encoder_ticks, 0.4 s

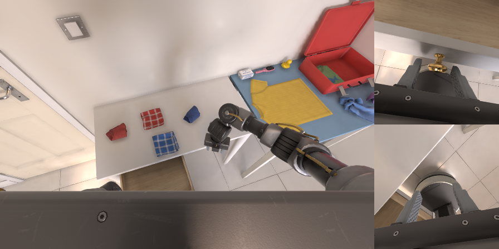R joints 38 15 -64 74 -84 -51 -30, 426 -144 832, -2 -6 -100, -25 -97 6, 60. L joints 18 2 -147 65 32 -84 131, 146 124 684, 59 17 -79, 29 -96 0, 56. Torso joints 943. Base. Head 0 60. Camera 117 0 1622, 50 0 -87, 0 -100 0
2484,2218,1320,2884,1096,1472,1702,60,2249,2070,373,2788,2414,1087,3541,56,943,0,0,2048,2048,2730

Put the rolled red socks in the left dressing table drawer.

2483,2218,1320,2885,1095,1472,1703,60,2278,2061,372,2826,2249,1062,3697,56,943,0,0,2048,2048,2730
